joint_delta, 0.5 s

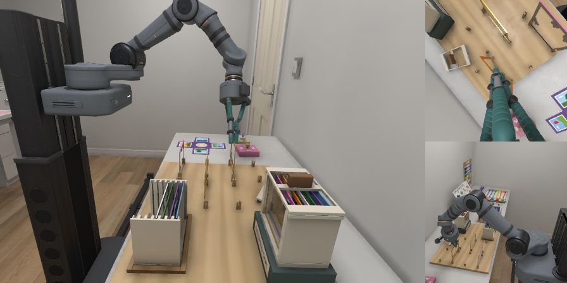R joints -47 57 47 94 -53 49 99, 569 -82 144, 0 -43 -90, -100 1 -1, 6. Torso joints 819. Base. Camera 472 -834 398, 3 94 -33, 100 -2 4

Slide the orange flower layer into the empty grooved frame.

R556482344523538611328494 B500500500
